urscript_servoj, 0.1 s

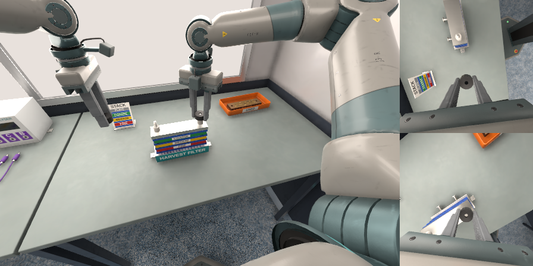R joints 122 45 -113 112 -69 83 114, 545 -243 172, 0 0 -100, -80 -60 0, 36. L joints 126 17 -118 90 126 -77 137, 604 57 219, -1 0 -100, -97 24 1, 38. Torso joints 589. Base. Head -26 43. Camera 129 -38 519, 65 -32 -69, -44 -90 0
servoj([2.1300, 0.7870, -1.9724, 1.9558, -1.2113, 1.4401, 1.9907]) # right
rq_move(183) # right
servoj([2.2038, 0.2924, -2.0561, 1.5791, 2.1944, -1.3379, 2.3853]) # left
rq_move(179) # left
set_torso([0.589])
set_base([0.000, 0.000, 0.0000])
set_head([-0.4566, 0.7516])

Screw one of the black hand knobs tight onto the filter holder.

servoj([2.1721, 0.7705, -2.0374, 1.9547, -1.1904, 1.3975, 2.5559]) # right
rq_move(198) # right
servoj([2.2027, 0.2922, -2.0565, 1.5785, 2.1940, -1.3375, 2.3849]) # left
rq_move(198) # left
set_base([0.000, 0.000, -0.0004])
